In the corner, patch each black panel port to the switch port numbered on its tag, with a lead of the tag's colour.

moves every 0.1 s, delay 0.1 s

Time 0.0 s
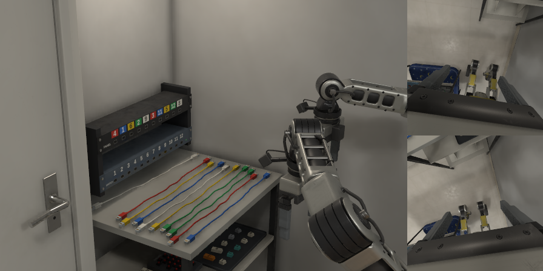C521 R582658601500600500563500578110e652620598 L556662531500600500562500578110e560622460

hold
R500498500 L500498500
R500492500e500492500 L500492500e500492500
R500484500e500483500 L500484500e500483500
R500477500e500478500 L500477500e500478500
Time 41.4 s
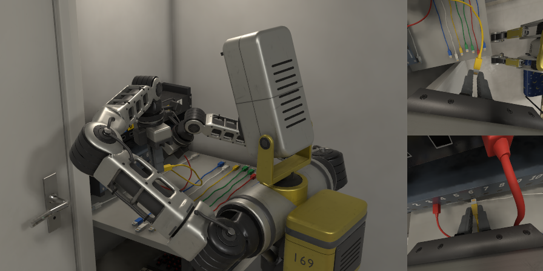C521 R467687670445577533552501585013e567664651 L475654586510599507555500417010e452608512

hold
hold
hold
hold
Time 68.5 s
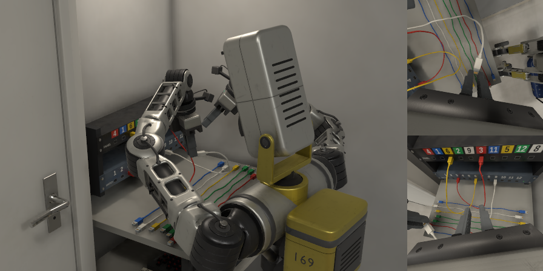C521 R505650658436576511517500599020e594655652 L496659622516598507540499409010e472629552

R509495450500472500500
R509496450500472500500e501500500 L500500500500501500500
R506499452499473499500e496500501 Le502496499
R496511459499479499500
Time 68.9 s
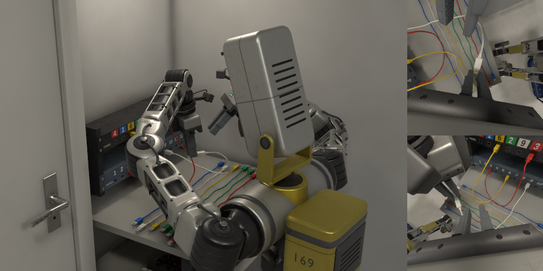C521 R510648637437576486477499597020e597655651 L496659622516598507540499408010e472629552

R484523468500486500500 L500499500
R481525480500493500500
R485519490
R492511496
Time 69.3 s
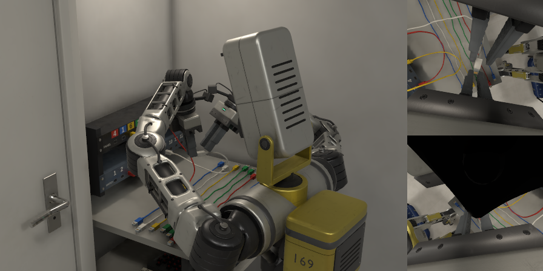C521 R504656625441577475460500592020e592658652 L496659622516598507540500408010e472628552

R497505499499500500480
R499501500
hold
hold
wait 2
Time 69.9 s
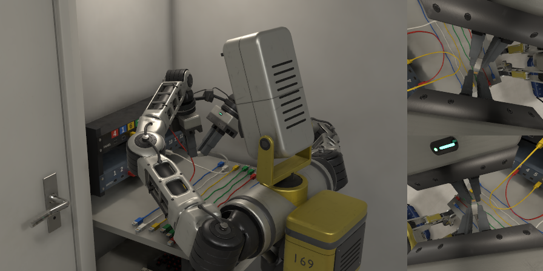C521 R503658624441577474460500592013e591659652 L496659622516598506540499408010e472628552

L500500501500500500510
L500500501500500500508
hold
R500500500
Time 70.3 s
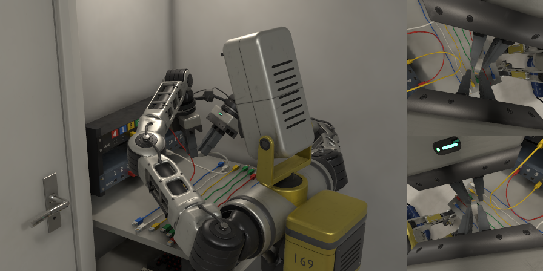C521 R503658624441577474460500592013e591659652 L496659622516598506540499408018e472628552

L494500497
L484500493500499500500
R501495504500502500500 L472507489501496500500
R504485511501504500500 L464518486501491499500
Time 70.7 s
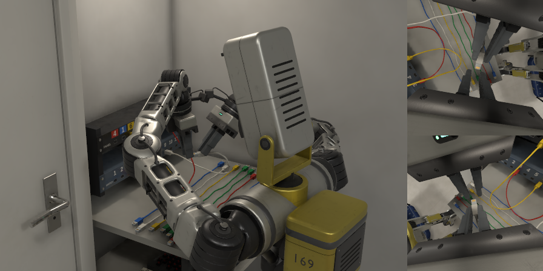C521 R503658624441577474460501592013e591659652 L492659620516598507541499409018e470628550

R501481519501511500500 L460529485501486498500
R493487526500520500500 L460535485501482498500
R485493530500526500500 L461538486501481498500
R483495531500529500500 L462538486501480498500
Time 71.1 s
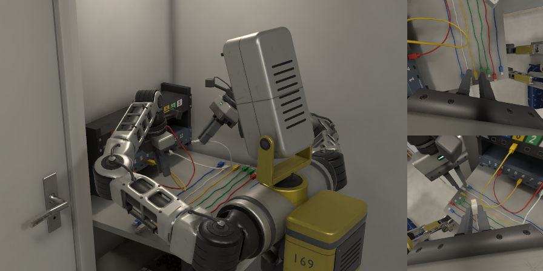C521 R502652631438577484476500597013e590656652 L477670614516598511557500418018e456636540

R483494531500529500500 L462537486501480498500e477519472
R483494531500529500500 L463536486501481499500e481517473
R481495532501529500500 L468532488501484499500e485516475
R478497534501528500500 L475526491501488499500
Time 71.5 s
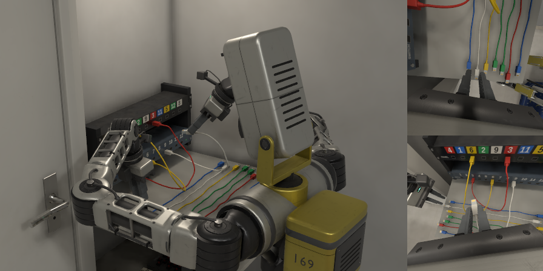C521 R495650645437577511518501598013e583653653 L461686608515597518578500437018e446645528

R473501534500524501500 L484515494501492500500
R467510533500516501500 L493507498
R462515530501508500500 L498501500500499500500
R461517527501503500500
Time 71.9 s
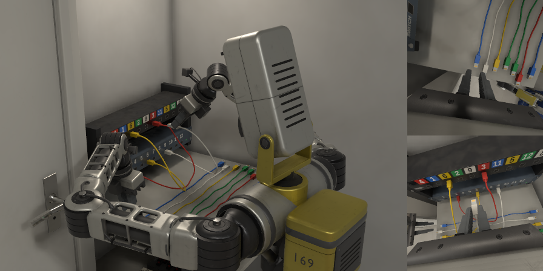C521 R481652660445577532551500586013e571651653 L454694605513597521585500448018e443650523

R466515521
R475510515
R485505509
R493501504
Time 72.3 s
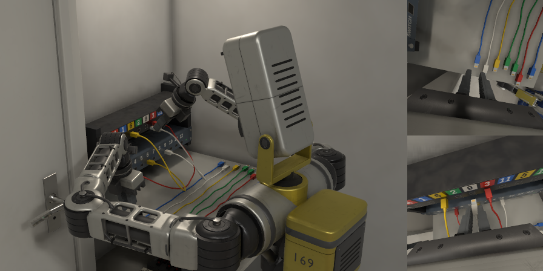C521 R468657669445577534552500585013e560652651 L454693605513597520585500448018e443650523

hold
hold
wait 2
R499501501
R497501503500500501500
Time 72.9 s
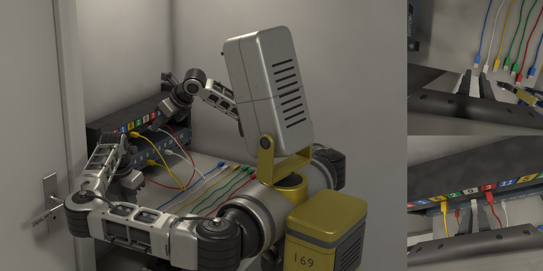C521 R467657669445576534552500585013e559652650 L454693605513597520585500448018e443650523

R495500504
R494500504500500501500
R493500503
R494500503
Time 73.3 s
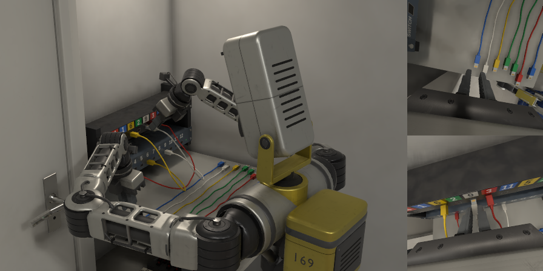C521 R465657671444576534552500585013e558652650 L454693605513597520585500448018e443650523

R495500503
R495500503
R495500503
R495500503
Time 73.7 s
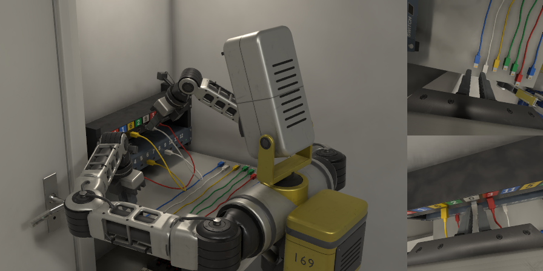C521 R464657671445576533552501585013e556652649 L454693605513597521585500448018e443650523

R495500504
R494500504
R494500504
R494500505
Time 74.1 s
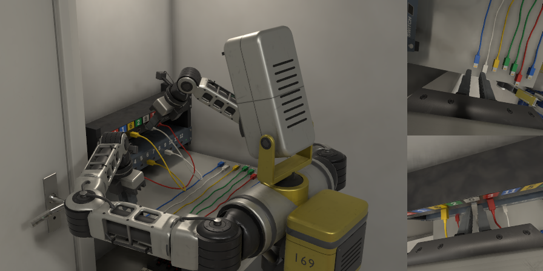C521 R463657672445577533552501585013e555652649 L454693605513597521585500448018e443650523

R493501505
hold
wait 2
R494501504
hold
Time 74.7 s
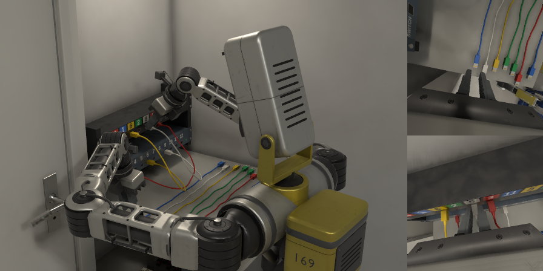C521 R462657672445577533552501585013e554651649 L454693605513597521585500448018e443650523

R496501502
R500501500501500502510
R500501500501500502507
R502499499
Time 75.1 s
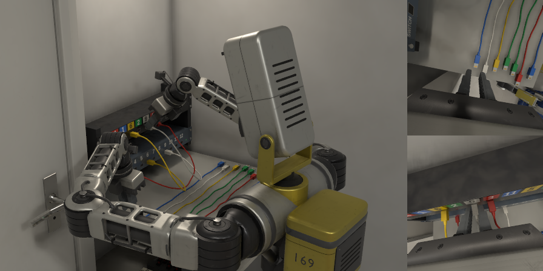C521 R462657672445577533552500585015e554652649 L454693605513597520585500448018e443650523

R509489495
R518480491500501499500
R532473488500504499500
R544474490499509499500
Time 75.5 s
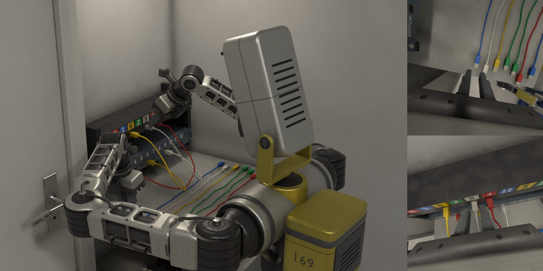C521 R466653670444576534552500585020e557651650 L454693605513597520585500448018e443650523

R551486501499517499500
R554500512499524499500
R554508517500527499500
R554510518500527500500
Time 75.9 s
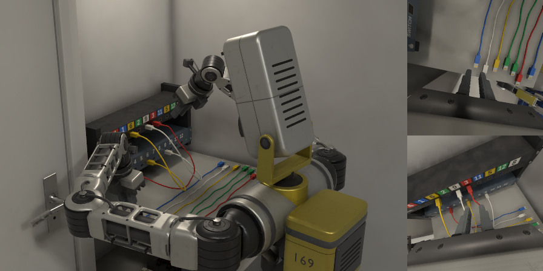C521 R486646670454577545570500571020e568649652 L454693605513597520585500448018e443650523

R553510518500527500500e534498501 Le500501500
R552512518499527499500e534493500 Le499501500
R547517517499527499500e531492498
R542523516500527500500e523500498
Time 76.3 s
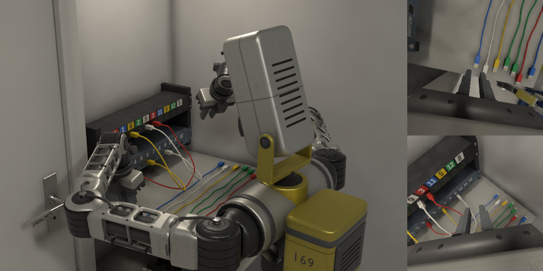C521 R509651678475577559592500538020e582649653 L454693605513597521585500448018e443650523

R536530515500527500500e517506498 L500500500
R530536513500527500500
R526541512500527499500
R523544512500527500500
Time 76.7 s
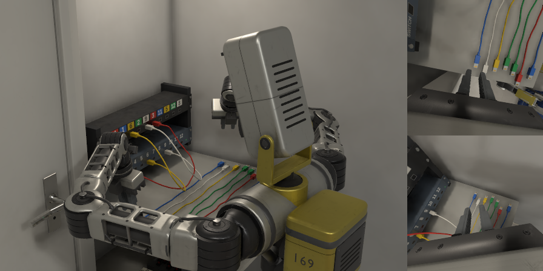C521 R523661684497577564600501504020e590650653 L454693605513597520585500448018e443650523

R523546512500527500500
R520545513500527500500
R506543518500524500500
R489538525500520500500
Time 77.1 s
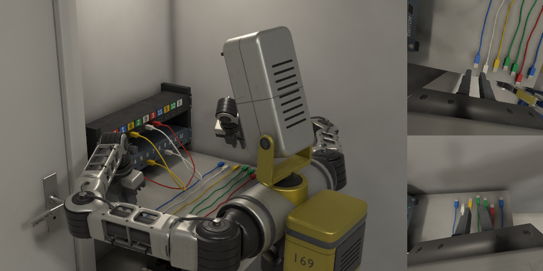C521 R534682690525577559592500460020e590657652 L454693605513597520585500448018e443650523

R470526530500512500500e453508501
R458514530e446500499
R460505524
R470502518
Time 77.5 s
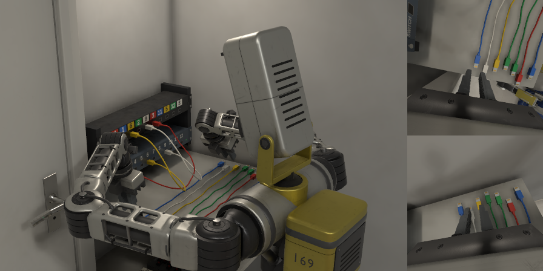C521 R524694702537577552582500442020e572661652 L454693605513597520585500448018e443650523

R483500510
hold
hold
R499499500500500500500
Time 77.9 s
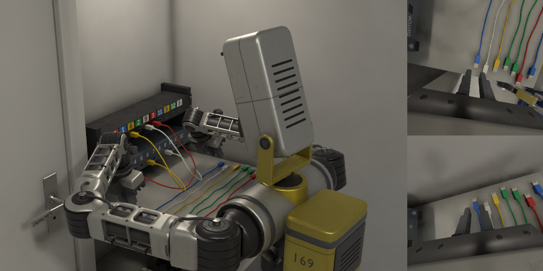C521 R516695706537577553582500443020e563660651 L454693605513597520585500448018e443650523

hold
hold
R500500500
hold
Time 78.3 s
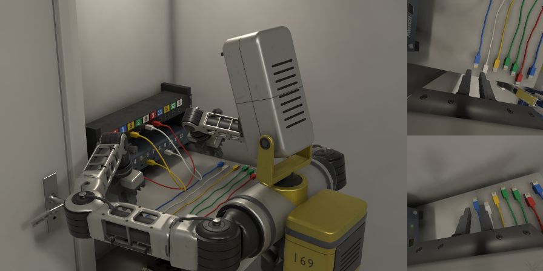C521 R516695706537577553582500443020e562660651 L454693605513597520585500448018e443650523

R501502501 L500501500
R504513505500497500500 L501509501
R508523509500494500500 L503519501
R508525509500495500500 L504524502
R506519507 L503524502
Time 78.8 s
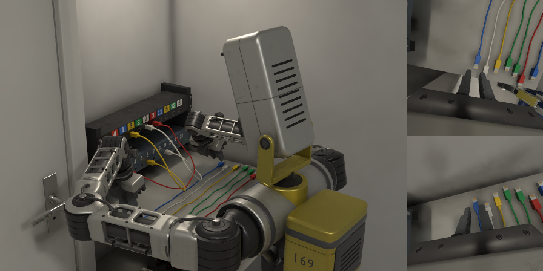C521 R517700708534577554584500446020e565662651 L455697606513597520585500448018e443652523

R502510504 L502519502e501507501
L501513501e500502499
hold
L500501500
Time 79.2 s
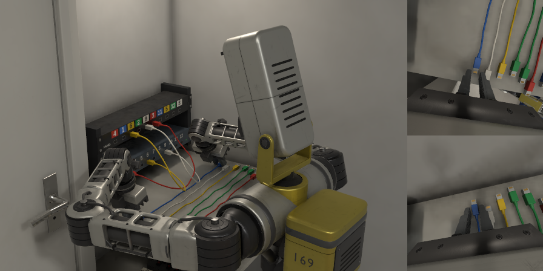C521 R519705710533577555585500448020e566664651 L456705606513597520585500448018e443655523

R500500500
R500500500500500500480 L500500500500500500482
hold
hold
